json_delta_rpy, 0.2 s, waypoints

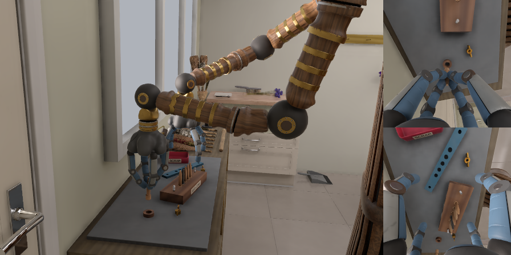R 660 -56 138, 0 0 -100, -87 49 -1, 177, tips 0 -98 179, 100 0 179, 0 99 179, -100 0 179. L 622 272 128, 0 -1 -100, -67 -74 0, 8, tips 0 13 179, 13 0 179, 0 -14 179, -14 0 179. Base. Camera 67 1138 568, 41 -88 -24, -90 -43 3

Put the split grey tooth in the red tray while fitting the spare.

{"right": {"position": {"x": -3.1, "y": 4.7, "z": -0.9}, "rotation": {"roll": 0.0, "pitch": 0.1, "yaw": -0.5}, "grip": 0.84, "thumb": {"thumb_x": 0.0, "thumb_y": 5.0, "thumb_z": 0.0}, "index": {"index_x": -11.0, "index_y": 0.0, "index_z": 0.0}, "middle": {"middle_x": 0.0, "middle_y": -11.0, "middle_z": 0.0}, "ring": {"ring_x": 11.0, "ring_y": 0.0, "ring_z": 0.0}}, "left": {"position": {"x": 0.1, "y": 0.2, "z": -0.1}, "grip": 0.00, "thumb": {"thumb_x": -1.0, "thumb_y": -6.2, "thumb_z": -3.6}, "index": {"index_x": -6.0, "index_y": -0.9, "index_z": -3.0}, "middle": {"middle_x": -1.9, "middle_y": 10.0, "middle_z": -5.7}, "ring": {"ring_x": 8.6, "ring_y": -0.3, "ring_z": -4.2}}, "base": {"forward": 0.1, "left": -0.1, "turn_left": 0.0}}
